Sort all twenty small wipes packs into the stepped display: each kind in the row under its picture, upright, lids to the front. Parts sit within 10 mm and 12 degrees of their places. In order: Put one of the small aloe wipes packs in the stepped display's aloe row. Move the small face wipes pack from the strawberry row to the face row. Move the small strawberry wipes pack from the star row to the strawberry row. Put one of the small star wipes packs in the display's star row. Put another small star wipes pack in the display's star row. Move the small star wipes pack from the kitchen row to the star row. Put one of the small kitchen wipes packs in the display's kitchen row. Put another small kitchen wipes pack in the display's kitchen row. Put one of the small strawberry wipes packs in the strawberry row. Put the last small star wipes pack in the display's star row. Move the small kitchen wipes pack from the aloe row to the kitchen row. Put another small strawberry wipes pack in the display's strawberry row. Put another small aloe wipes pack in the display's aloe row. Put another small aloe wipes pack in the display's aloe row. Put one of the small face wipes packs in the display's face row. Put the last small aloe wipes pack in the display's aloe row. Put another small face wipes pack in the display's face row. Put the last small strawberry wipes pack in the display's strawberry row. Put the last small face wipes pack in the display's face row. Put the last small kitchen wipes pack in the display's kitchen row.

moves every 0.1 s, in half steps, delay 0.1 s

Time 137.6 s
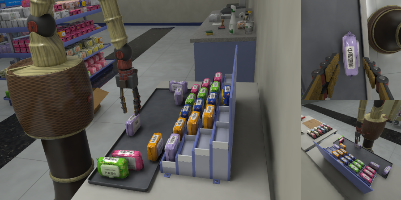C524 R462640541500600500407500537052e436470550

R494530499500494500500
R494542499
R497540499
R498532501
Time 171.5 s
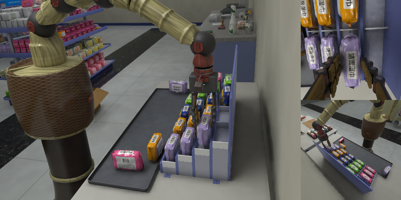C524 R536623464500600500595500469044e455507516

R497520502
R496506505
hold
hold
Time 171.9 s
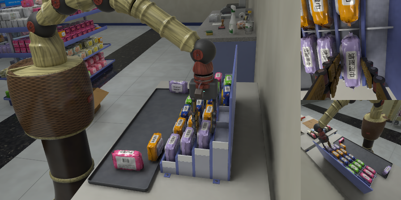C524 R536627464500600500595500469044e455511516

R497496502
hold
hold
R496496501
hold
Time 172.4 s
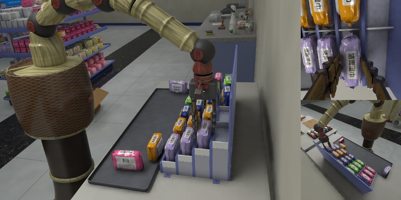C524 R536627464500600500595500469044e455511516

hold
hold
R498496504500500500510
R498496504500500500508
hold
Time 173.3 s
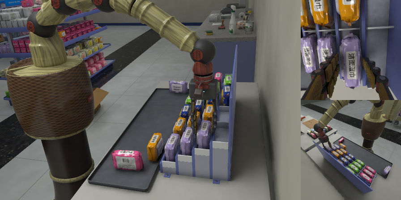C524 R535627464500600500595500469052e455511516

R497470502
R495442503
R491410504500504500500
R476402504500514500500
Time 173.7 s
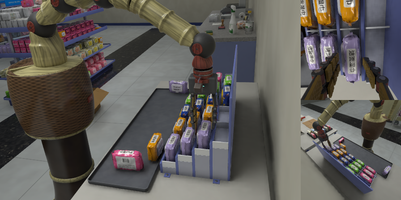C524 R535620464500600500595500469052e455507516

R440436507500534500500
R405484509500554500500
R389522511501562502500
R390538510501562502500
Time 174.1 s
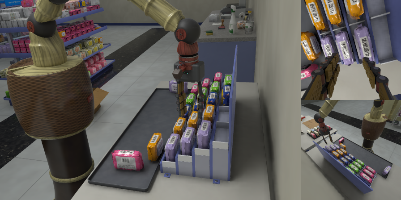C524 R521611465501600500583499444052e447490518

R394548512501562502500
R393548510499562503500
R393546510499562503500
R391548511501562502500
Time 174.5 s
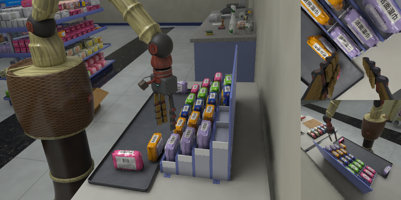C524 R500621466500600500550500413052e438483517

R393548513500562500500
R391546511500562500500
R393546510499560503500
R399546508501558502500
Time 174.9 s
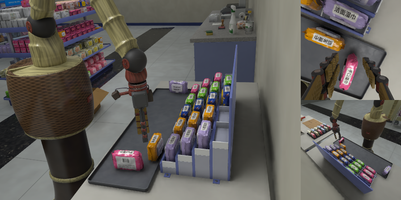C524 R477632468501600500507500400052e430481514

R415538510500550500500
R437526507498538501500
R466512507499520503500
R488502503
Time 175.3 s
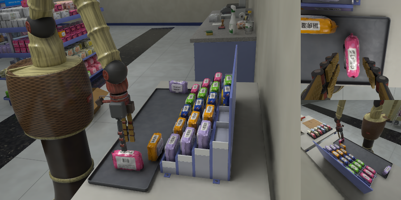C524 R462640469500600500475500403052e424481511

hold
hold
hold
R497498502
R497512502499498498500
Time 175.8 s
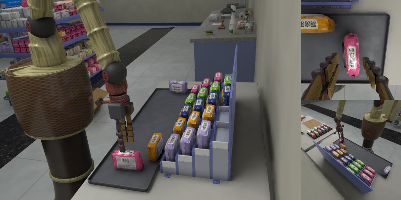C524 R461640469500600500474500403052e424481510

R498530501499496498500
R498540501500496500500
R498540501
R498532501
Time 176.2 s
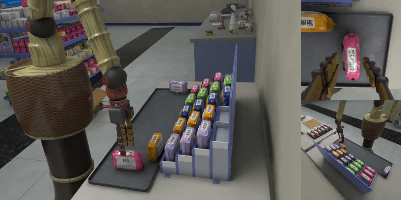C524 R461646469500600500476500403052e426488508

R498522504
R498508504
R498500504
hold
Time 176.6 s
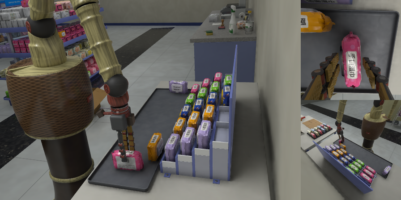C524 R461651469500600500477500403052e427490507

hold
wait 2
R500496500
R501494502
hold
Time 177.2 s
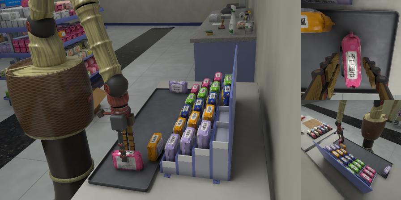C524 R461651469500600500477500403052e427490507

hold
hold
R498498501500500500487
Re508500490
hold
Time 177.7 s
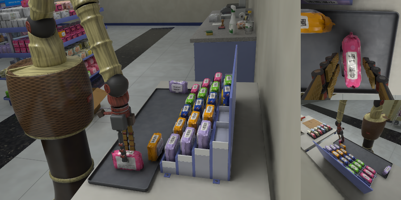C524 R461651469500600500477500403051e427490506

hold
R498496504
hold
R498494504
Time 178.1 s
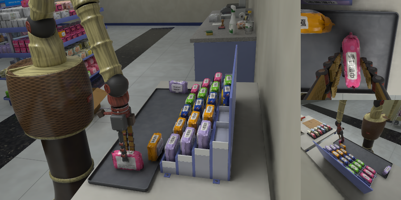C524 R461651469500600500476500403041e427490506

R497488502
R498472501
R498442501
R501410502
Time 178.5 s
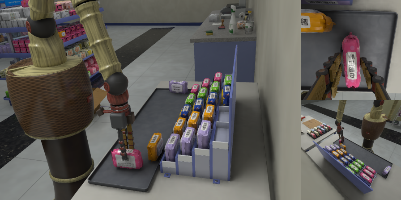C524 R461646469500600500477500403041e426486508

R499388503
R503382508500498500500
R521392524499492498500
R545406544499484498500
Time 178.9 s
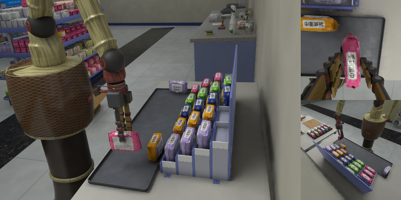C524 R463624471501600499479499402041e420470516

R564430565499478498500
R574450576501474497500
R578464582499474496500
R580466581499472496500
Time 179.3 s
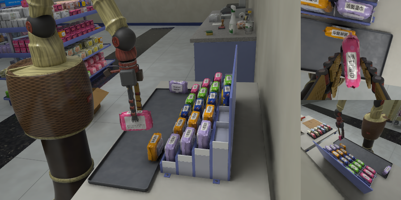C524 R475614483502600499493499400041e422464525

R578468582499472496500
R578470582498472494500
R578470582497472495500
R578468582497472495500
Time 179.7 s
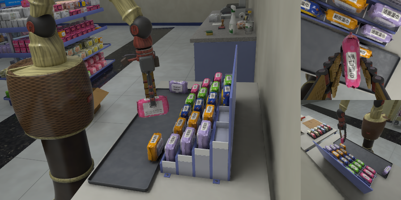C524 R492609500506600498513497401041e427461536

R580468581498472497500
R580468581499472496500
R580470581497472495500
R578470582497472495500
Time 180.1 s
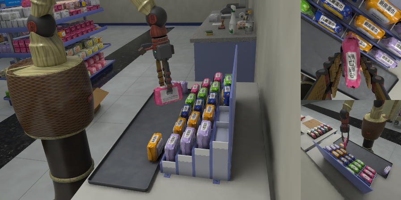C524 R509603516508600497532494406041e432460546

R578470582497472495500
R580468581497472495500
R579468579497472495500
R579470579497472495500
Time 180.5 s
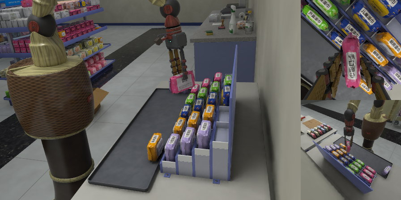C524 R525597534512599495550490414041e438461555

R579470579497474495500
R579470579497474495500
R578468578495472496500
R578468578495472496500
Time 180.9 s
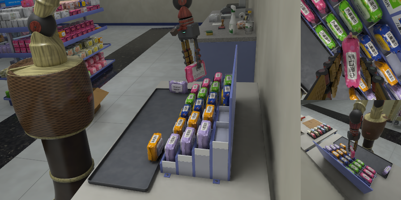C524 R544591552515599494568486428041e446465566

R578468578495472496500
R578470578495472496500
R578470578495472496500
R578470578494474495500
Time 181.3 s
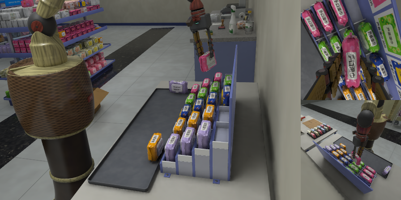C524 R559587567517598494579483441041e451469572

R578468578494474495500
R575472577494472495500
R574492576495474496500
R569520569495476496500
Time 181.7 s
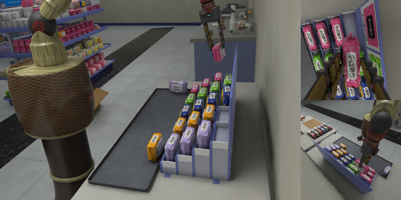C524 R576582584520598492588478459041e460479580

R553560553495480496500
R533586533498486497500
R512586514
R501566502
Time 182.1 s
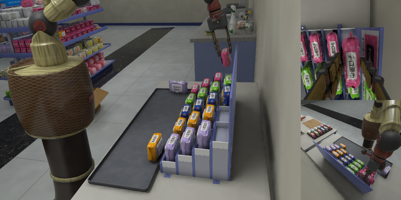C524 R586596594522597492593477471041e469496587

R496532498
R493508497501500497500
hold
hold
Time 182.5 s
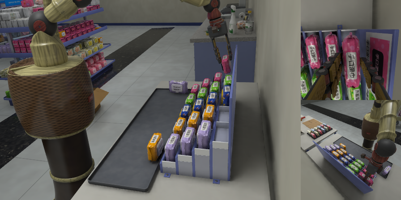C524 R586602595523597493592476471041e470501587

hold
hold
R497496495
R494494495
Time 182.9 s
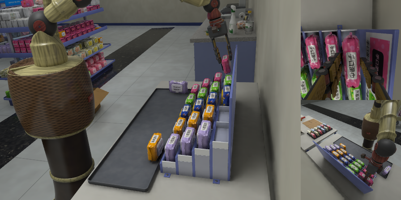C524 R587603595523597493592476471041e470501587

R494494495
hold
hold
hold
R497512499
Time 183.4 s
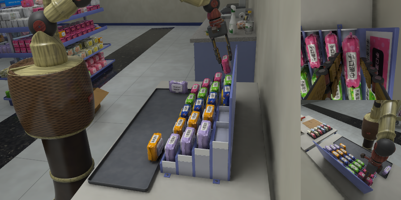C524 R586603594523597493592476471041e470501587

R499530498
R498544497500502500500
R501542494
R499538496
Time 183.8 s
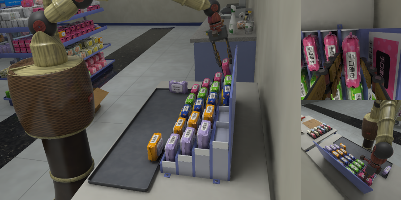C524 R587608594523597492592476470041e472505587

R499532496
R501522497
R499516498
R496508498
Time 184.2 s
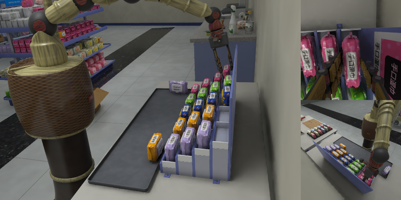C524 R588616593523597492592476470041e473511587

hold
hold
R496496498500500500511
hold
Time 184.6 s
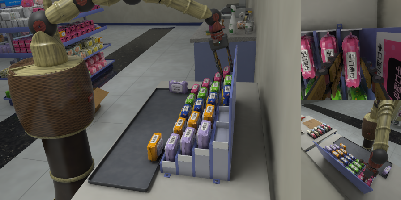C524 R588618593523597492592476470041e474512587

hold
hold
R494496499
hold
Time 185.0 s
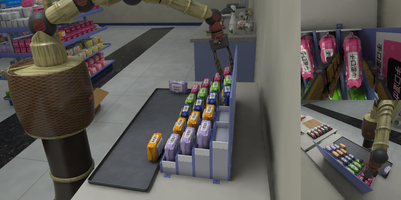C524 R588618593523597492592476470052e474512587

R494494499
R493484497
R490470500
R487452502
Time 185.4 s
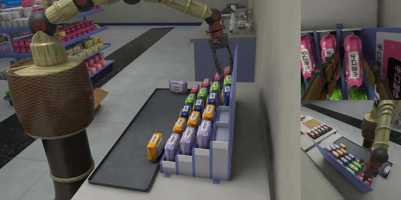C524 R588616594523597492592476470052e473510587

R480446509500494500500
R458454531496480505500
R434476555494464509500
R422504570493452512500
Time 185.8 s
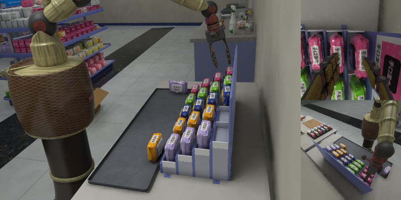C524 R582608598522597493595477479052e470502588

R423528572492448513500
R426544572492448513500
R428546571495448513500
R425544571496448512500
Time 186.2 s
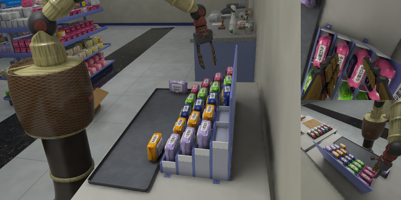C524 R567615613516598494598485516052e465495595

R425544571498448511500
R425542571498448511500
R425544571498448511500
R426544572500448510500
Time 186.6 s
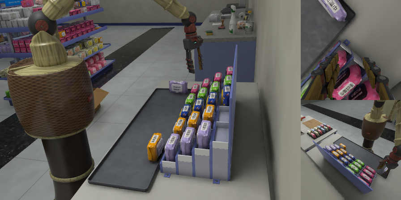C524 R552625628510599496586493551052e462495603

R426544572500448510500
R425544571502448511500
R428542569502450511500
R440536558503458508500
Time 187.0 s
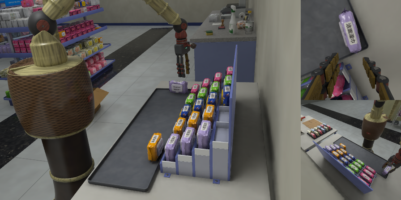C524 R537635644504600499561499579052e460497612

R454526543502468506500
R473512521502482503500
R489500505
hold
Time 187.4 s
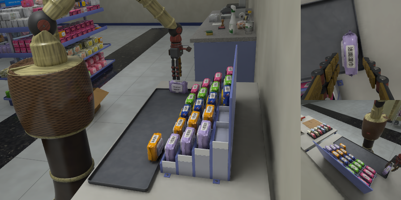C524 R529640651500600499544500590052e458500618

hold
R495514496
R493530497
R491542497
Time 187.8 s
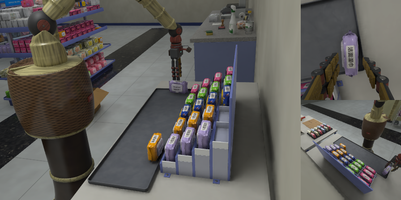C524 R529642651500600500544500590052e458500618

R497538499
R496532498
R499520498
R496510498
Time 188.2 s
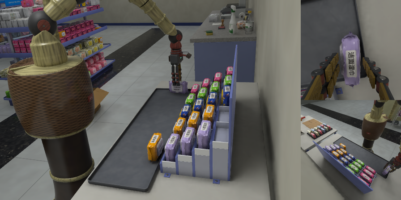C524 R529650651500600500544500590052e460506618

hold
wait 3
R498496497500500500489
hold
hold
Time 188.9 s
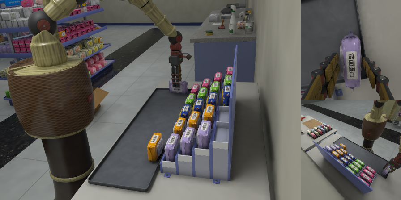C524 R528652651500600500545500590052e460508619

hold
hold
hold
R497494499
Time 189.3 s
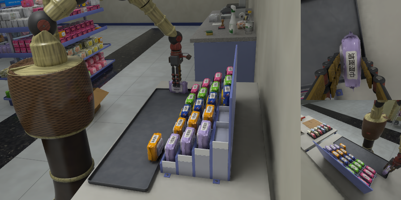C524 R529651651500600500545500590044e460508618

R497486499
R497472499500500500497
R499444498
R498416497
R499394491502502499500
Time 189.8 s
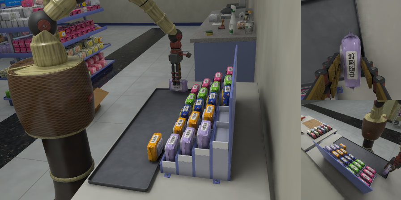C524 R528647651500600500545500590044e459504618

R500390478499506498500
R501406448499516498500
R505428419498524497500
R505454395499530496500
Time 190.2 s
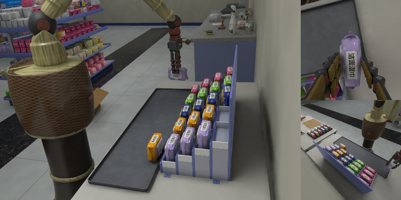C524 R529627647502600500549500587044e454488613

R508468388499534496500
R504478386499534496500
R506478389498534494500
R505480387498534494500
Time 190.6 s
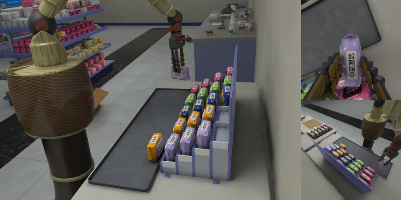C524 R531619621505600499570497572044e452478598

R508478388500534493500
R507478386500534493500
R505480387500534493500
R505480387501534494500
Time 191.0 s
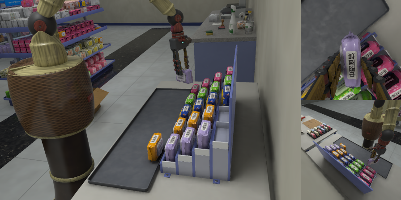C524 R533617601509600498583494555044e451474589

R505480387501534494500
R507478386500534493500
R505478387502534492500
R506478389502534492500
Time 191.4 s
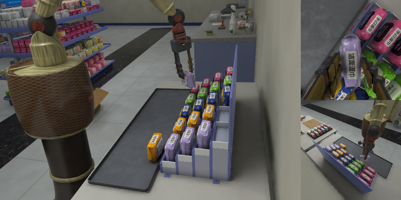C524 R534614578513599496594489533044e449471577

R505478387503534493500
R505480387503534493500
R508480388503534493500
R508480388502534492500
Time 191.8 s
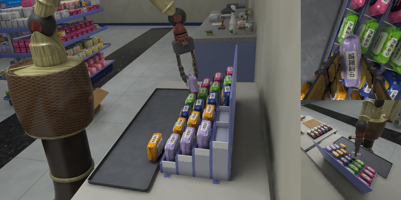C524 R536610555517598495598484509044e447470566

R507478386503534491500
R505478387504532492500
R504478388504532492500
R505480387503526493500
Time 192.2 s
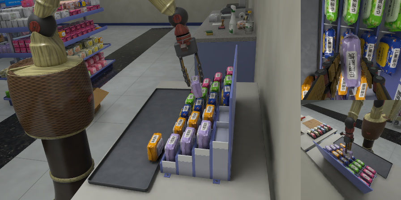C524 R538607532521598494596479485044e446470555

R505480387501518494500
R506480389501510497500
R506478389
R506478389
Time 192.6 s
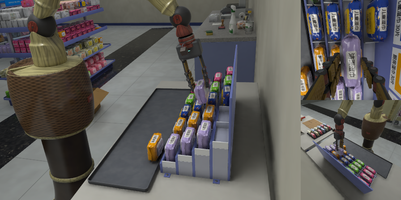C524 R540603506523597493592476470044e445473541

R505478390
R505480390
R505480390
R505486390
